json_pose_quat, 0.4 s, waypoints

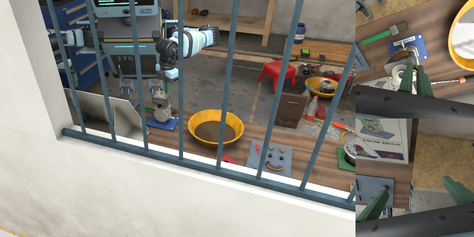R 495 -284 167, -1 -1 -100, 0 -100 1, 110. L 589 219 178, 0 0 -100, 77 64 0, 9. Base. Camera 1686 266 846, -80 0 -60, 0 100 -1
{"right": {"position": [0.495, -0.284, 0.167], "rotation": [0.003, 1.000, 0.000, -0.007], "gripper": 0.110}, "left": {"position": [0.589, 0.219, 0.178], "rotation": [0.002, 0.427, 0.904, 0.000], "gripper": 0.009}, "base": [0.000, 0.000, 0.000]}

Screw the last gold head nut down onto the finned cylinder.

{"left": {"position": [0.592, 0.220, 0.178], "rotation": [0.002, 0.585, 0.811, 0.000], "gripper": 0.000}}
